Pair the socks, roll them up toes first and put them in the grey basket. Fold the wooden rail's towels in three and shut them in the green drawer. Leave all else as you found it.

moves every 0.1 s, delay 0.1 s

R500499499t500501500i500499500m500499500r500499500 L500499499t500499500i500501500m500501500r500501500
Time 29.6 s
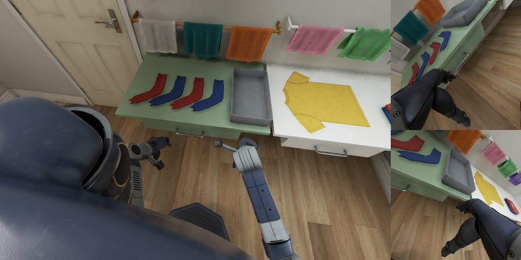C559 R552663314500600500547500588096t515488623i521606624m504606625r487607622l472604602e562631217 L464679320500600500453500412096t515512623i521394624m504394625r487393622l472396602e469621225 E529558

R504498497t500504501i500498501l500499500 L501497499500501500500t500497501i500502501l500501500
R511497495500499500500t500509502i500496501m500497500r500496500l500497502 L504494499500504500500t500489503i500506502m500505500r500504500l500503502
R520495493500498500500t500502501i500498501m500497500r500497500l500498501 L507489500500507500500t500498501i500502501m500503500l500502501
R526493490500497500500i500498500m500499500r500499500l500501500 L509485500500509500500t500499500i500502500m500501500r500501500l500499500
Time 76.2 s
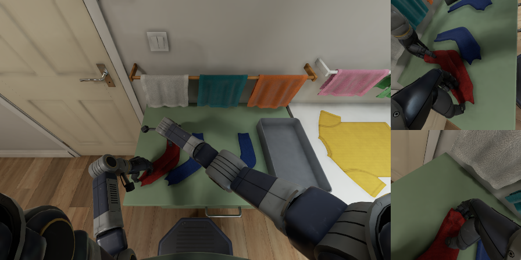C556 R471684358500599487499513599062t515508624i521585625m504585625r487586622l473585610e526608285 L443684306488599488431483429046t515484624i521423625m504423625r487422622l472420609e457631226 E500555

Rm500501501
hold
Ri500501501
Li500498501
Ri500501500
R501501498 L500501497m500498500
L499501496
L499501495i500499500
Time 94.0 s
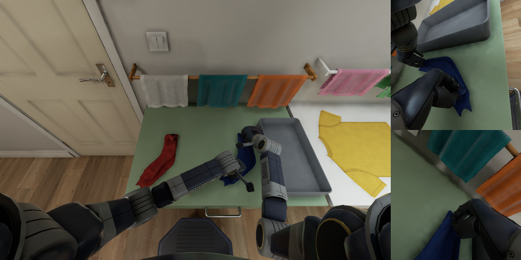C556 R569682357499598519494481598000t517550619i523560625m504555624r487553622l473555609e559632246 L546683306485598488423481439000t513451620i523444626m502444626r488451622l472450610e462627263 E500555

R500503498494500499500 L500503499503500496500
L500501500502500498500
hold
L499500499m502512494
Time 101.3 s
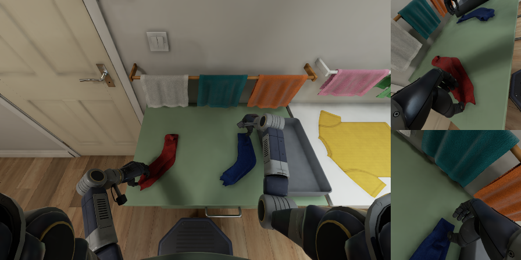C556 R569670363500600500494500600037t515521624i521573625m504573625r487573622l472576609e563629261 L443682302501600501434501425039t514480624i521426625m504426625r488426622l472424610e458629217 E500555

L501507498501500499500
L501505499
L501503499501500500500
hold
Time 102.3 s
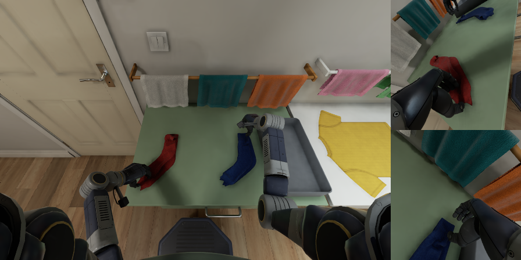C556 R569670363500600500494500600037t515521624i521573625m504573625r487573622l472576609e563629261 L443685301502600502434503425039t514480624i521426625m504426625r487425622l472423610e459629216 E500555

L500504499
L500504499i500499501
Lm500499501
Lt501500500
Li500498501
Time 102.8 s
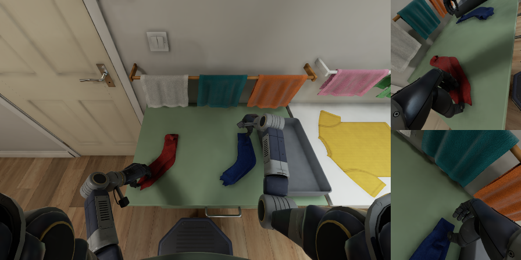C556 R569670363500600500494500600037t515521624i521573625m504573625r487573622l472576609e563629261 L443686302502600503434504425039t515481624i521427625m504427625r487425622l472423610e458629217 E500555

Lm500498501
L499504499499500500500i500497500
Li500496500
Lt500498500i500499500m500501501r500502500l501502500
L500503499t500496500i500503500r500507500l501507500
L501503499t500489498i500507499m500502499
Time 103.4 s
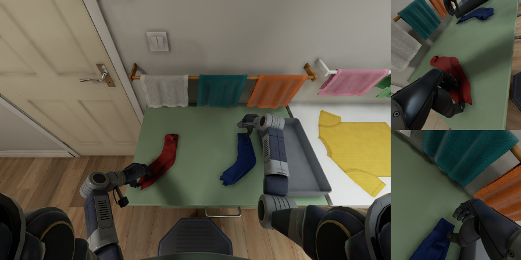C556 R569670363500600500494500600037t515521624i521573625m504573625r487573622l472576609e563629262 L443686302502600503434504425038t515480624i521427625m504427625r488426622l472424610e458629217 E500555

L501503500t501479495i500512498m500505499r500505500
Lt502476493i500514497m500506498r500503500l500503500
L500502499t499504502i500501501m500503501r500501500l500501500
L501502499t499509503m500499501r500503500l500503500
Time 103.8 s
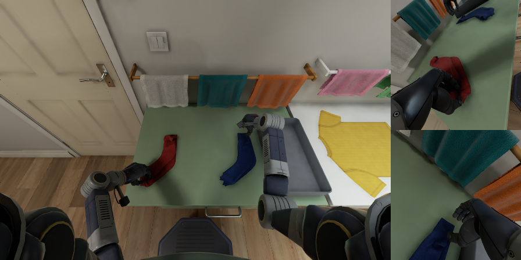C556 R569670363500600500494500600037t515521624i521573625m504573625r487573622l472576609e563629261 L444686302502600503434503425007t517458619i521439623m504433623r488433622l473431610e458629217 E500555

L501502500t500500501i500501500m500501501r500504500l500504500
L501502500t500501502i500500502m500502502r500504500
L502502501
Lt499502502i500500501m500503501r500504500l500503500
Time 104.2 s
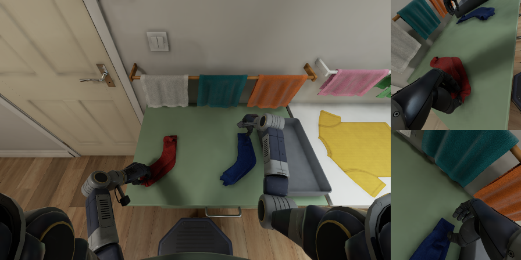C556 R569670363500600500494500600037t515521624i521573625m504573625r487573622l472576609e563629261 L444686303502600503434503425012t516464622i521439624m504435624r488436622l473435610e458629217 E500555

L501503500i500500501m500504501r500503500
L501503500t500494498i500501500m500501500r500505500l500505500
L501503500t500498500i500499501m500501501r500503500
Lt500496499i500499500m500501500r500504500l500505500
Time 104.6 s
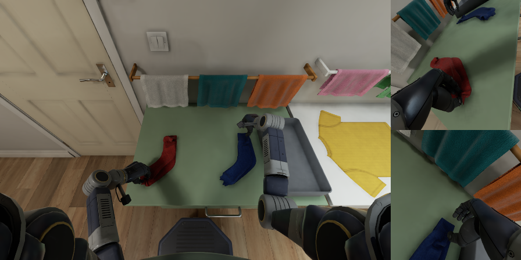C556 R569670363500600500494500600037t515521624i521573625m504573625r487573622l472576609e563629261 L445685304502600503434503425009t515466624i521443624m504440625r488441622l473438610e458629217 E500555

L501503500t501487496i500504499m500503500
L501503500t500497500i500501501m500503501r500505500l500506500
Lt500499501m500503501r500505500l500506500
Lt500505501i500501501m500503501r500506500l500506499
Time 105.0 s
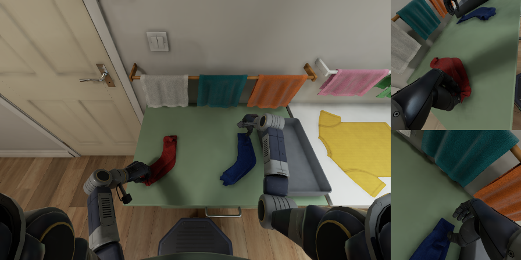C556 R569670363500600500494500600037t515521624i521573625m504573625r487573622l472576609e563629261 L445685304502600503434503425002t515462624i521445624m504443625r487446622l472445610e458629218 E500555

Li500503501m500504501r500506500l500505499
Lm500504501
Li500504500m500504500
Li500505499m500505500
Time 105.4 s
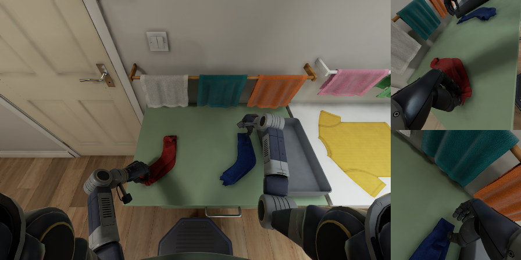C556 R569670363500600500494500600037t515521624i521573625m504573625r487573622l472576609e563629261 L445685305502600503434504425003t515466624i521449625m504447625r487452622l472451609e458629218 E500555

Lt500499500m500505500
Lt501486496i500506498m500502499
Lt503471489i499512494m500505497
Lt505461481i498518490m501507495
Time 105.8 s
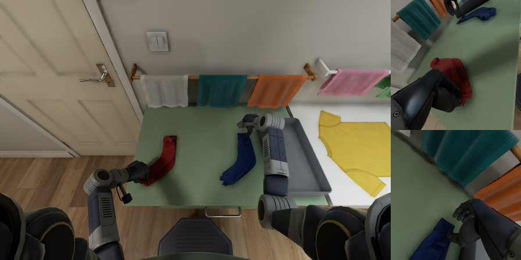C556 R569670363500600500494500600037t515521624i521573625m504573625r487573622l472576609e563629261 L445685305502600503434503425000t515467625i521452625m504453625r487453622l472451609e458629218 E500555

hold
Li495519491m501507497
Li497521490
hold
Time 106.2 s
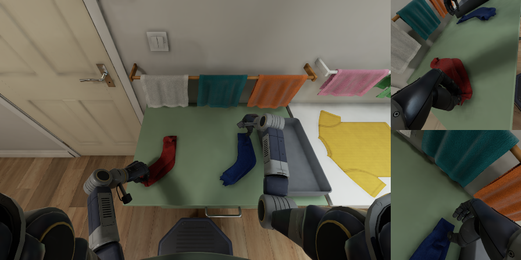C556 R569670363500600500494500600037t515521624i521573625m504573625r487573622l472576609e563629262 L445685304502600503434503425000t515462624i522450625m506454623r487453622l472451609e458629218 E500555

Lt505464481m498507496
Lt505464482i497521489
hold
Li497522489
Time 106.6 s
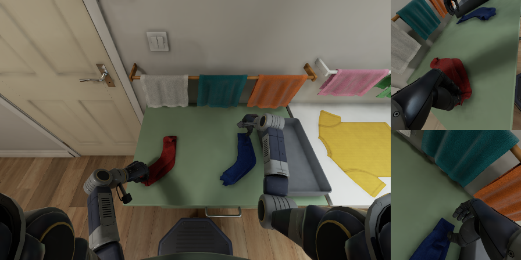C556 R569670363500600500494500600037t515521624i521573625m504573625r487573622l472576609e563629261 L445685304502600502434503425000t514461624i521450626m504457622r487453622l472451609e458630218 E500555

hold
hold
hold
L501500499498500501500
L502496499496500503500
